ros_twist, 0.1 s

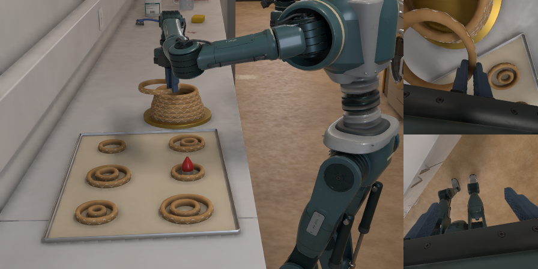R 314 -160 222, 0 0 -100, 0 -100 0, 110. L 512 196 137, 0 1 -100, -99 11 0, 11. Base. Camera -583 1612 689, 53 -76 -37, -82 -57 -1

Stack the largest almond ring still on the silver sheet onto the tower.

right_twist: {linear: {x: 0.000, y: 0.000, z: 0.000}, angular: {x: 0.00, y: 0.00, z: 0.00}}
right_gripper: {position: 0.110}
left_twist: {linear: {x: 0.006, y: -0.227, z: -0.017}, angular: {x: 0.01, y: 0.00, z: -0.53}}
left_gripper: {position: 0.008}
cmd_vel: {linear: {x: 0.000, y: 0.000}, angular: {z: 0.00}}
